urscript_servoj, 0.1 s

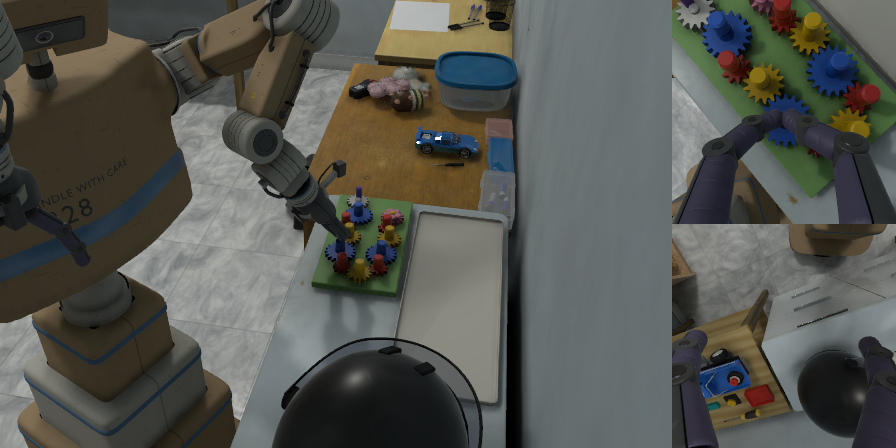R joints 167 11 -146 85 -85 72 37, 343 -279 357, 0 0 -100, 0 100 0, 126, tips 0 -74 146, 0 74 147. L joints 126 6 -133 124 -73 10 -3, 347 301 65, 14 51 -85, 96 -27 -1, 0, tips 0 6 145, 0 -7 146. Torso joints 432. Base. Camera 921 -544 856, -45 66 -60, 83 56 0
servoj([2.9221, 0.1952, -2.5517, 1.4802, -1.4835, 1.2651, 0.6376]) # right
rq_move(0) # right
set_thumb([0.000, -0.074, 0.146]) # right
set_index([0.000, 0.074, 0.147]) # right
servoj([2.2045, 0.1099, -2.3160, 2.1662, -1.2826, 0.1742, -0.0466]) # left
rq_move(255) # left
set_thumb([0.000, 0.006, 0.145]) # left
set_index([0.000, -0.007, 0.146]) # left
set_torso([0.432])
set_base([0.000, 0.000, 0.0000])

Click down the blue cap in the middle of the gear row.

servoj([2.9168, 0.1887, -2.5571, 1.4723, -1.4821, 1.2692, 0.6331]) # right
servoj([2.1685, 0.1089, -2.3346, 2.1527, -1.2712, 0.1409, -0.0467]) # left
set_thumb([0.000, 0.003, 0.144]) # left
set_index([0.000, -0.002, 0.145]) # left
set_base([0.000, 0.000, -0.0003])
